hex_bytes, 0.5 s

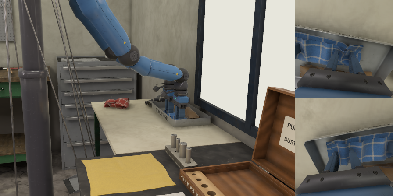R 170 470 1567, 0 100 0, -28 0 96, 34. L 127 469 1716, 0 100 0, -28 0 96, 34. Base. Camera 1289, 0 23 97, 100 -1 0

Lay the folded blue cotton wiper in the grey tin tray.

80279A8007FA7F27F77E98068668088008008007F2800800800
